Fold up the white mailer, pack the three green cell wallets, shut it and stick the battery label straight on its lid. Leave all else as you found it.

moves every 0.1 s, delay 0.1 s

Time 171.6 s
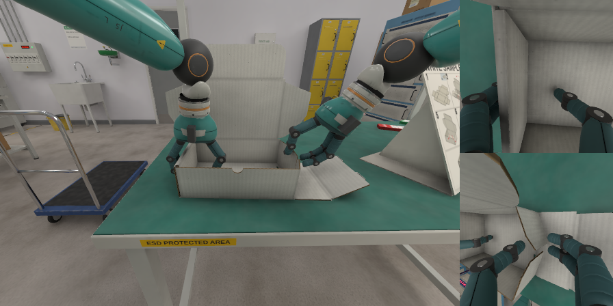C525 R540548338451583529587547513036t500473646i512526646m488526647e612464272 L480556336493599510600507498058t500537645i512462647m488462647e430467290 E500526

R467499504507499500500
R465500504503500500500 Lt500517502
R469501503
R474501502e480495512 Lt500517502
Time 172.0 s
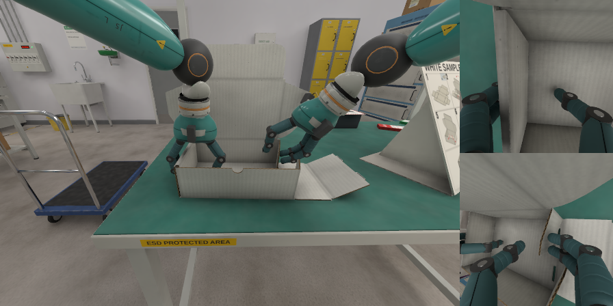C525 R526547339451581534587546517036t500473646i512526646m488526647e604461278 L480556335494599510600507498058t500537645i512462647m488462647e431467290 E500526

R483500503e486496508 Lt500517502
R493500502
hold
hold
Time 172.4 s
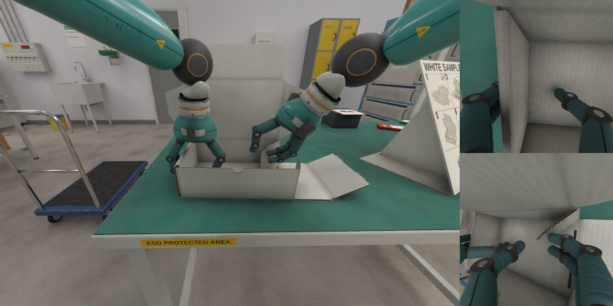C525 R521547339451580534587546517036t500473646i512526646m488526647e600460280 L480556336494599510600507498058t500537645i512462647m488462647e430467290 E500526

R501501502
hold
R503501502
R514499502i500499501
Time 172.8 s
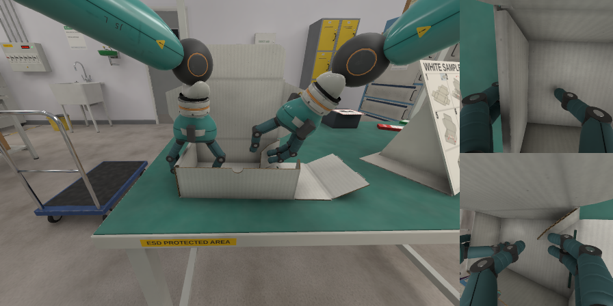C525 R522547339451580534587546517036t500473646i512526646m488526647e600460280 L480556335494599510600507498058t500537645i512462647m488462647e430467290 E500526

R526496501499500501500
R537489498496500501500i500499500
R544484495493500500500
R549479491490499501500i500500499
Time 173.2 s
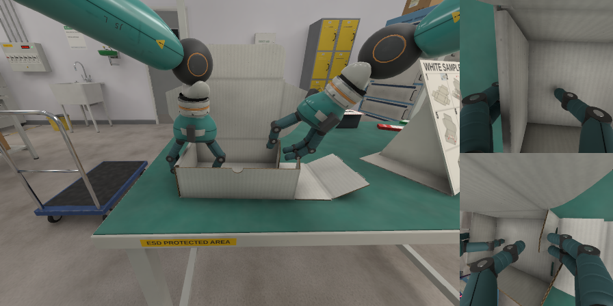C525 R536542338451582530587547514035t500473646i512525647m488526647e611460272 L480556335494599510600507498058t500537645i512462647m488462647e430467290 E500526

R551481489488499501500i500501500
R551493492490499502500
R550507495493499502500
R550518497496500502500
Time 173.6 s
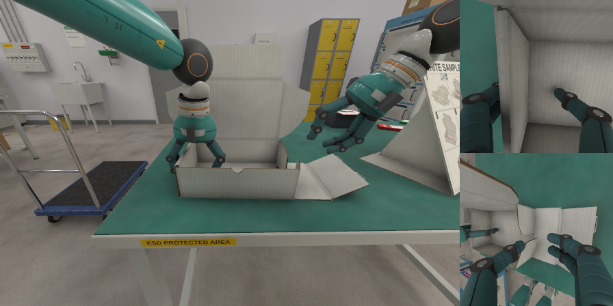C525 R558539334449584518586550508035t500473646i512525647m488526647e622462262 L480556336494599510600507498058t500537645i512462647m488462647e430467290 E500526

R544523498498500503500e511513488
R530528499498499504500
R515529501499499504500
R505527501500499503500
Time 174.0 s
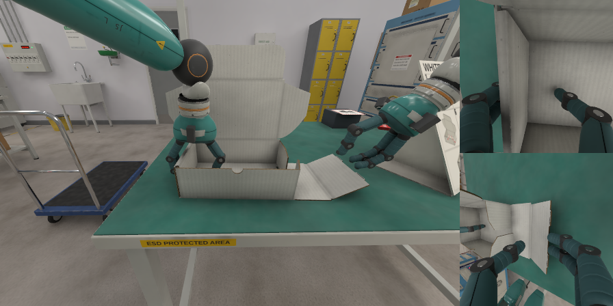C525 R571550332445582516583555507035t500473646i512525647m488526647e625469259 L480556336493599510600507498058t500538645i512462647m488462647e431467289 E500526

R502520501500500502500
R501511501500500501500
R500504502
hold
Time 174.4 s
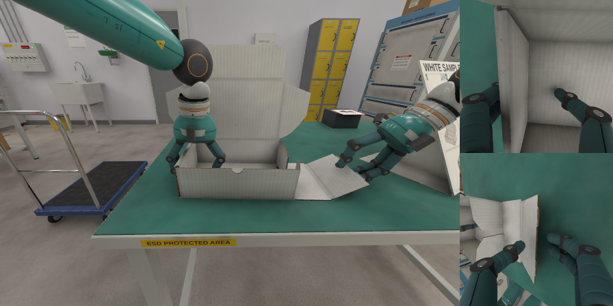C525 R571555332443581516582557508035t500473646i512525647m488526647e624473259 L480556335494599510600507498058t500538645i512462647m488462647e430467289 E500526

Lt500516501
L501516497
hold
R501502502
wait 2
R499501502t500502500i500499500m500498500
R491501502t500506500i500495500m500494500
R483501502
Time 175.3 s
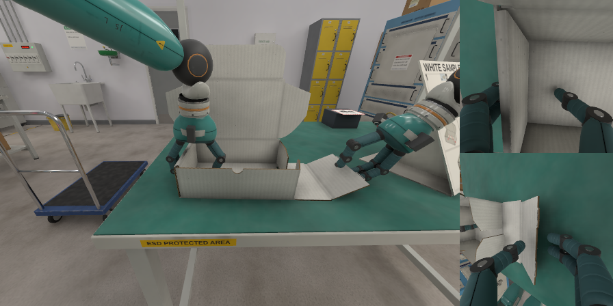C525 R571555333443581516582556508034t500474646i512525647m488525647e624473260 L480556335494599510600507498058t500538645i512462647m488462647e431467289 E500526

R483498502500500499500t500506500i500495500m500494500
R487495502499500498500t500506500i500495500m500494500
R491495502499501496500t500506500i500495500m500494500
R492496502499501494500t500506500i500499500m500494500
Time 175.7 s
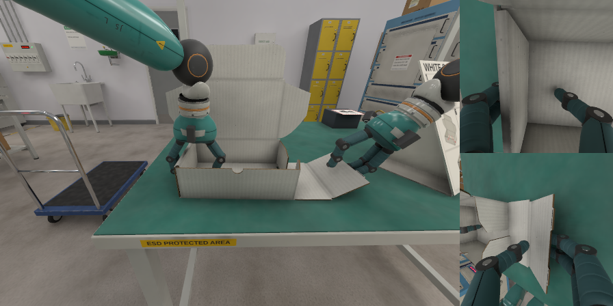C525 R564553333445582516583555507020t500482646i512520647m488518647e622470262 L480556335494599510600507498058t500538645i512462647m488462647e431467289 E500526

R493497502500501492500t500506500m500494500 Lt500515502
R492497502500501491500t500506500m500493500
R493497502499502490500t500506500m500499499e489481511
R494497503499502489500t500506500
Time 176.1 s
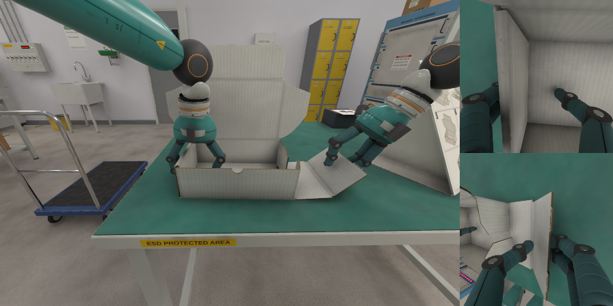C525 R561551333455588517589544506010t500489646i512519647m488513648e619464266 L480556335494599510600507498058t500537645i512462647m488462647e430467290 E500526

R495498502499502490500t500501499i500498499m500496498
R496499502500502493500t500506497i500493498m500490497
R499501502500501495500t500513492i500487495m500483494
R501502502t500521487i500482493m500478491
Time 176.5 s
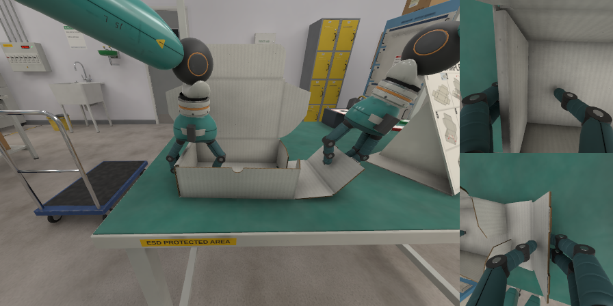C525 R560550333467593518594533503002t500494644i512516646m488511646e615459269 L480556335494599510600507498058t500537645i512462647m488462647e430467290 E500526

R502502502499500498500t500520487i500485493m500479490 Lt500516501
Ri500486494
Rt500519488
hold
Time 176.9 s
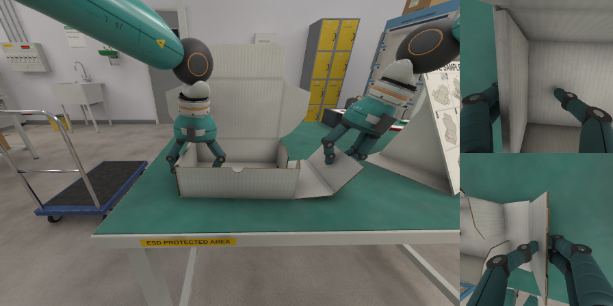C525 R560550333470594517595530503000t500496643i512512644m488509646e615458269 L480556335493599510600507498058t500537645i512462647m488462647e430467290 E500526

R501500501
R500498501 Lt500516502
R499496502500501498500
R497492502500502495500
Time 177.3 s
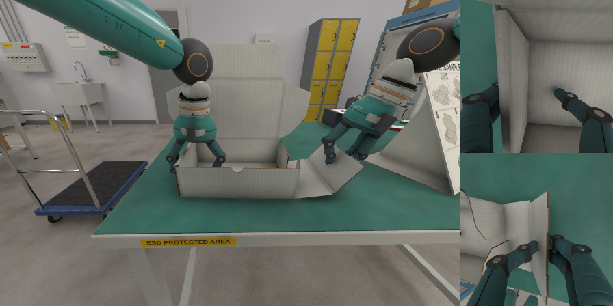C525 R560549333470594517595530503000t500496643i512512644m488509646e614458269 L480556335493599510600507498058t500537645i512462647m488462647e430467290 E500526

R493487502500502491500
R489484501500502488500
R485481502499502485500
R480480502499503483500
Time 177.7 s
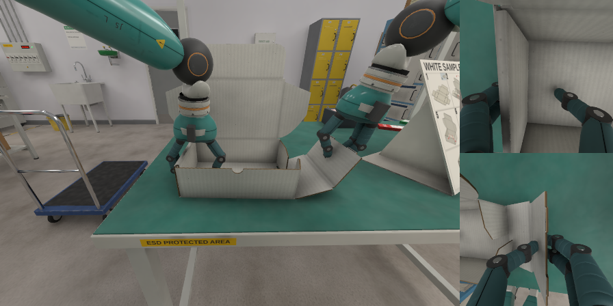C525 R557543333484597518599516500000t500496643i512511644m488509646e607450273 L480556335493599510600507498058t500537645i512462647m488462647e430467290 E500526

R477479502500504482500
R473480502500503484500e457479517
R470481502499503486500t500519488i500489495m500478489e454482516
R467484502499502488500 L499518497
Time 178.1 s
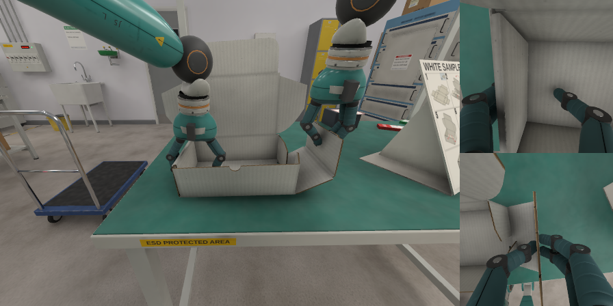C525 R547535334509598517600492496000t500496643i512510644m488509646e589442281 L480556335494599509600506498062t500541646i512462647m488462647e430467290 E500526

R470490502499502490500 Lt500510501
R472494502500502492500 L499515498t500508501
R473497502500502493500 Lt500506501
R475499502500501494500 Lt500505501
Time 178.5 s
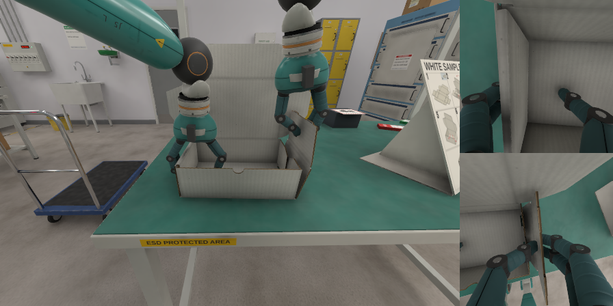C526 R536532334524596517597477493000t500496643i512510644m488510646e573441285 L480556335494599509600506498065t500544646i512462647m488462647e430467290 E500526

R477500502500501496500 L499516498t500504501
R483500502500501498500 Lt500504501
R489501501 Lt500504501
R493501501i500491496m500476488 Lt500504501
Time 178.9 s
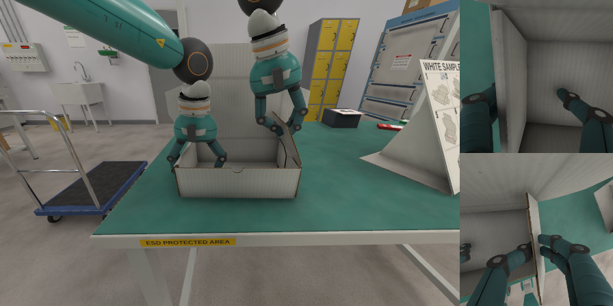C525 R528532334530594516595471492000t500495644i512509644m488511647e565443287 L481556335494599510600506498062t500541645i512462647m488462647e430467290 E500526

R494500501 Lt500504502
Lt500503502
R495499501
hold
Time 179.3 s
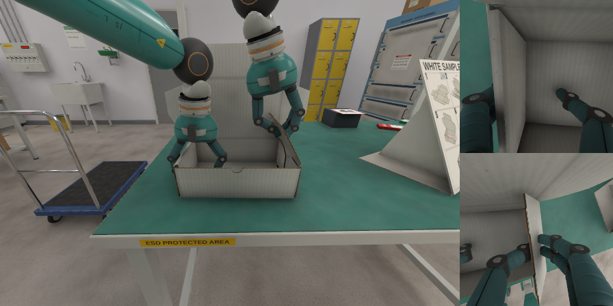C525 R528532334531594516595470492000t500495644i512509644m488511647e564443287 L481556335495599510600506498061t500540645i512462647m488462647e430467290 E500526

Lt500503502
R499498501
R510497501500499504500 Lt500503501
R523498500500499506500i500492497
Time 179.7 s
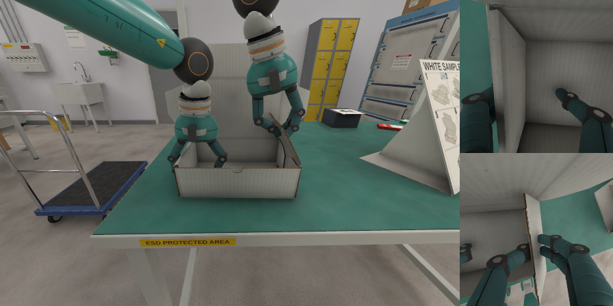C526 R529532334530594516595471493000t500495644i512509644m488511646e567442286 L481556335495599509600505498061t500540646i512462647m488462647e430467290 E500526

R533501500500499508500 Lt500502501
R538506500500499509500
R536512500500499509500t500520488i500490496m500476488e542502488 Lt500500502
R529513500500499508500e533503489 L496517498
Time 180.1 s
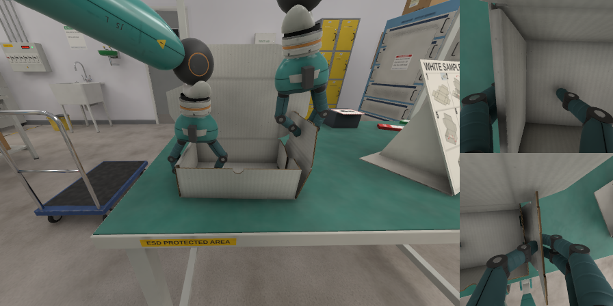C525 R542533334518597517598482494000t500496643i512510645m488510646e585442282 L481556335495599510600506498062t500541645i512462647m488462647e430467290 E500526

R516509501500499505500
Lt500501501
Lt500501501
hold
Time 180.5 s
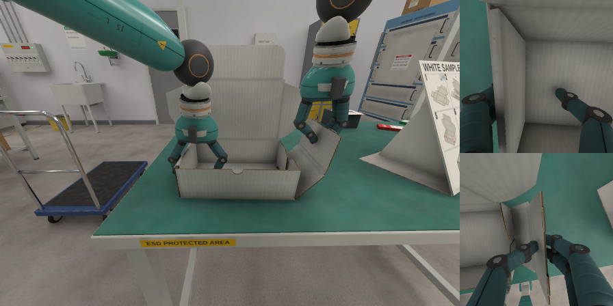C525 R548536334512598517599489496000t500496643i512511645m488509646e590443280 L481557335495599510600505498061t500540645i512462647m488462647e431468290 E500526

R500502501t500516491i500491496m500481490
R502504501500500501500t500506497i500496499m500492497 Lt500500502
R504506501500500504500t500499500i500501500m500501500
R505505501500499508500t500498500i500502500m500502500
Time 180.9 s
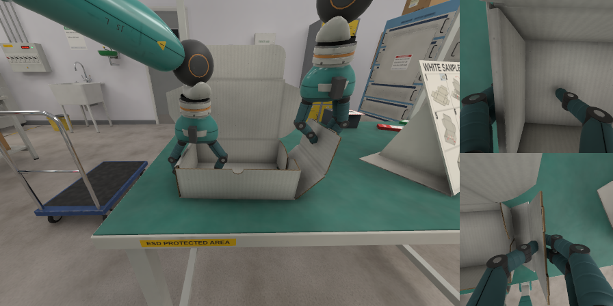C525 R549537334511598517599490496000t500496643i512511645m488510647e592443280 L481557335495599510600505498061t500539645i512462647m488462647e431468290 E500526

R506503501500498512500t500497500i500503500m500503500
R507501502500497515500t500496500i500504500m500503500
R508500502500497517500t500485501i500512500m500511499
R508500502501497518500t500477502i500520501m500518500 Lt500500501
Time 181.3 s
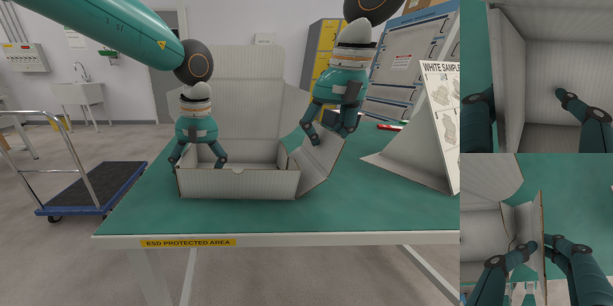C525 R551537334492598517600508499006t500491643i512515645m488514647e604447274 L481557335495599510600505498061t500539646i512462647m488462647e430468290 E500526

R508500502502497519500t500479502i500516501
R509499502503496519500i500508501
R510498502503496518500t500494500
R511497501505496517500
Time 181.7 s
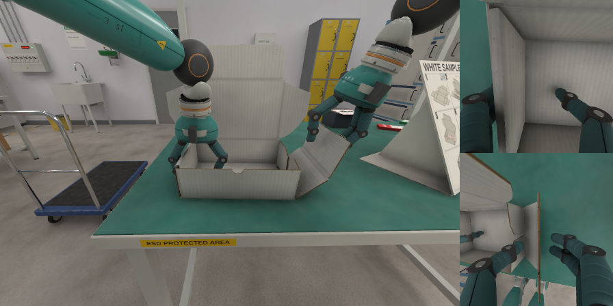C525 R554537334465592519594535505044t500469646i512531646m488530647e616454266 L481557335495599510600505498061t500539645i512462647m488462647e430468289 E500526

R513496500508496516500
R516495500507497513500
R519495501503497509500
R522497502500497507500
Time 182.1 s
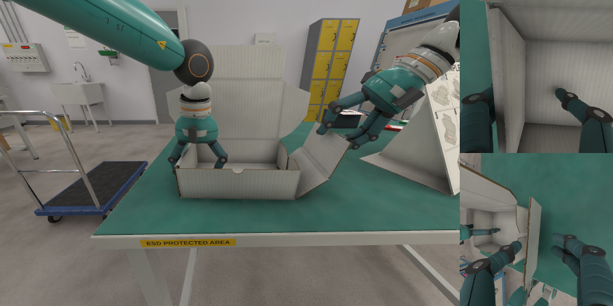C525 R559534333446580525584553513046t500468645i512531647m488531647e625460257 L481557335495599510600505498061t500539645i512462647m488462647e430468290 E500526

R523501501500498507500
R522508501500499505500
R518514501
R510519501 Lt500500502
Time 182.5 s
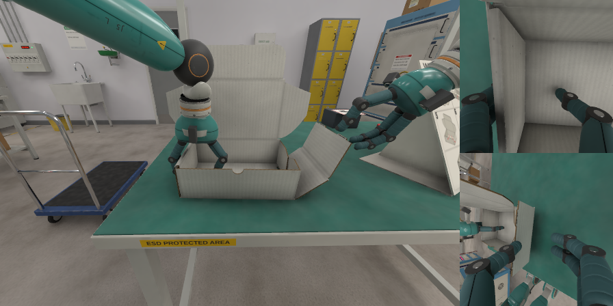C525 R569535333439575524579559515046t500468645i512531647m488531647e628464254 L481557335495599510600505498061t500539645i512462647m488462647e430468290 E500526

R504521501
R501515502
R501507502
R500502502
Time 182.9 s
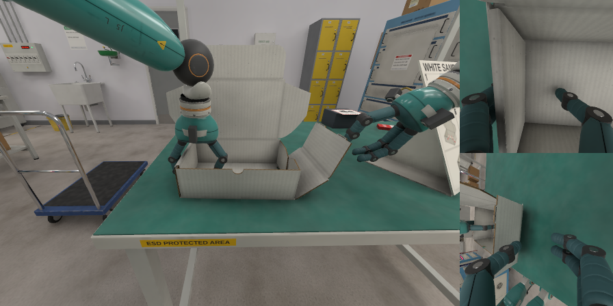C525 R571542333439575524579559515046t500468645i512531647m488531647e628467254 L481556335495599510600505498061t500539646i512462647m488462647e430468290 E500526

hold
hold
hold
Re502505498
Re503510497
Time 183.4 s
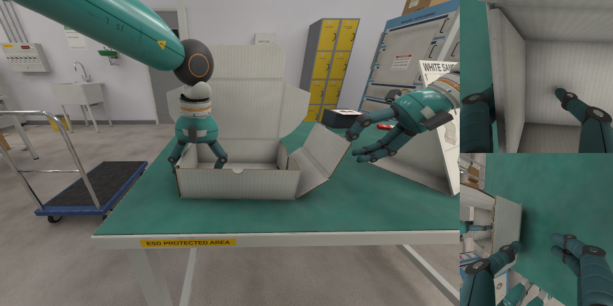C525 R571541333439575524579559515046t500468645i512531647m488531647e628468254 L481556335495599510600505498061t500539646i512462647m488462647e430468290 E500526

Re503512496 Lt500500501
R501500502e502511497
Re501507498
hold
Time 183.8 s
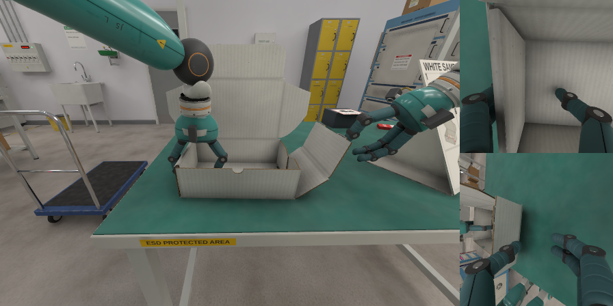C525 R571541333439575524579559515046t500468645i512531647m488531647e629472253 L481556335495599510600505498061t500539646i512462647m488462647e430468290 E500526

hold
hold
R493504502500499502500
R487506503500498505500
R481506503500497507500
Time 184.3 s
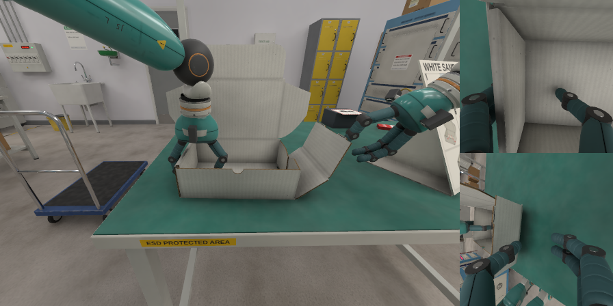C525 R569542333437574523578561516046t500468645i512531647m488531647e629474254 L481556335495599510600505498061t500539645i512462647m488462647e430468290 E500526

R478504502500497509500
R476504502500497509500
R475502502500498509500
R475502502500498508500
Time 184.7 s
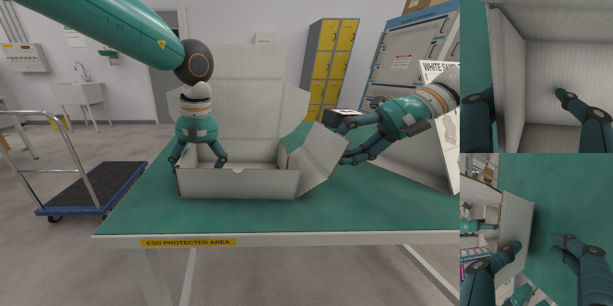C525 R559543333427566520569570519046t500468645i512531647m488531647e626480256 L481556335495599510600505498061t500539645i512462647m488462647e430468290 E500526

R476502502500498507500
R477502504
R478503505t500499500
R480504506500501498500
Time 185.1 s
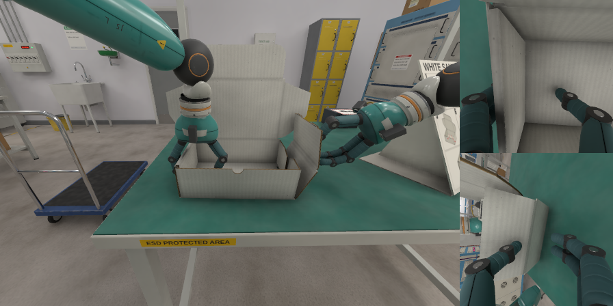C525 R549543334422560519562575520046t500468645i512531647m488531647e623484259 L481556335495599510600505498061t500539645i512462647m488462647e430468290 E500526

R483505506500501496500
R484505506499502493500 Lt500499501
R486506505499503491500t500500501
R491504504500502493500
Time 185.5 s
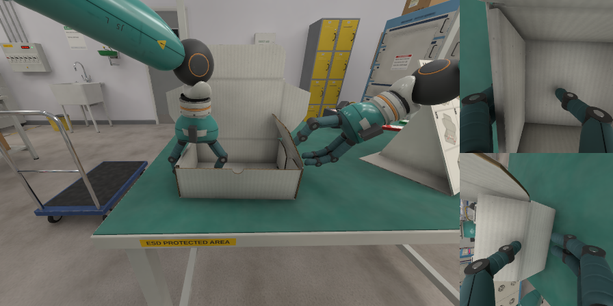C525 R542545336427565520568571519047t500467645i512531647m488531647e620481264 L481556335495599510600505498060t500539645i512461647m488462647e430468290 E500526

hold
Li500501500
hold
Lt500500502
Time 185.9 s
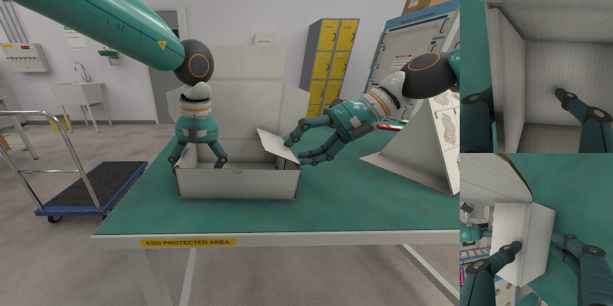C525 R541545336429568521571568518046t500468646i512531647m488531647e619480264 L481556335495599510600505498060t500539645i512461647m488462647e430468290 E500526

R492499502501501497500
R485493502503502493500e495478509
R481493503504504487500t500499500e487463516
R481496504503507482500e478455521 Li500502500
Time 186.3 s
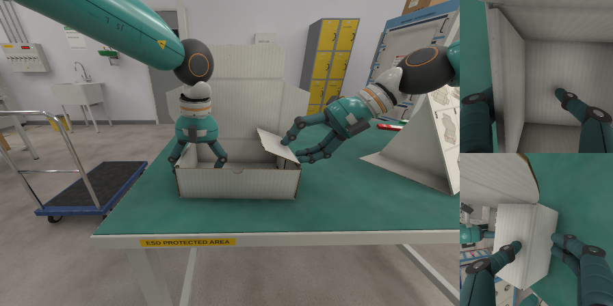C525 R537542336434571525575563519046t500467646i512531647m488531647e617471268 L482556335495599510600505498060t500539646i512461647m488462647e430467290 E500526

R483499505504508480500
R486505504504508479500 Li500501500
R489507505504508479500 Lt500500501
R493508505504509480500
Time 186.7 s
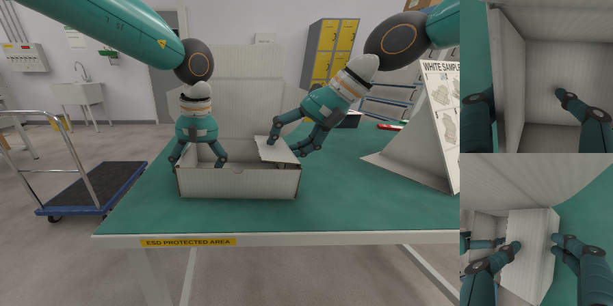C525 R531543337459585535591538514047t500466646i512531647m488531647e604456277 L481556335495599510600505498061t500539646i512462647m488462647e430467290 E500526

R495508505503508483500t500501500
R496508505502506487500
R498506504501504493500
R499503503501502497500t500501500
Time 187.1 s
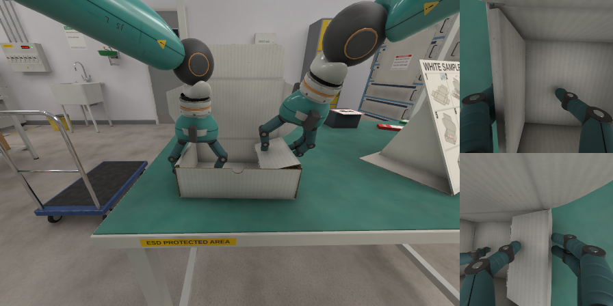C525 R530545339482589541598517506047t500467646i512531647m488532647e595454282 L481556335495599510600505498061t500539645i512462647m488462647e430467290 E500526

R500502502t500501500 Li500501499
hold
R500503502i500497500m500496500
R499506503502502496500i500495500m500495500 Li500501500
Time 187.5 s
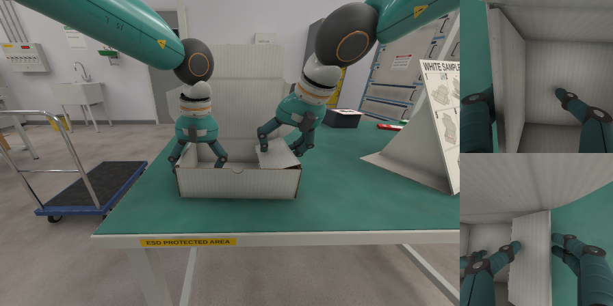C525 R530545339484589542599515505047t500467646i512531647m488532647e594454282 L481556335495599510600505498061t500539645i512462646m488462647e430467290 E500526

R498509505504504492500i500495500m500499500
R498510504506505491500t500506499i500497499m500497499
R498510503507504493500t500507499m500496499
R498511502508503494500t500508499i500496499m500494499
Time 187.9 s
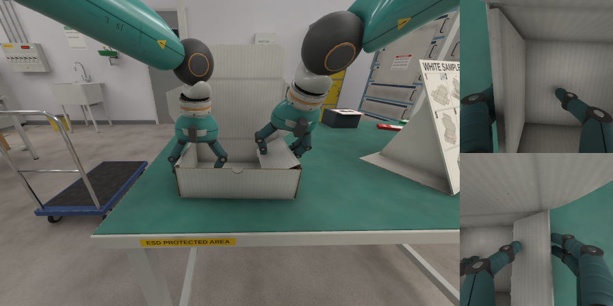C525 R530548340495587549600505500043t500469645i512529646m488529647e589456285 L481556335495599510600505498061t500539645i512462646m488462647e430468290 E500526

R499512502508503495500t500506499i500493499m500493499
R499511501508502497500t500506499i500492499m500491499
R500509501508501499500t500505499i500491498m500490498
R500508501507500500500t500506499i500490498m500490498
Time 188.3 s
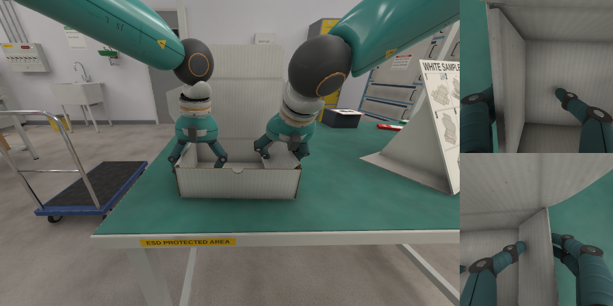C525 R530551340502580559600499497033t500476644i512526646m488526646e587460286 L481556335495599510600505498061t500539645i512462646m488462647e430468290 E500526

R500506501506500500500t500506499i500490498m500490498
R500506500505500501500t500507498m500490498 L495516498i500502501
R500505500503499501500t500507498i500490498m500490498
Rt500508498i500490498m500489498 L495517498
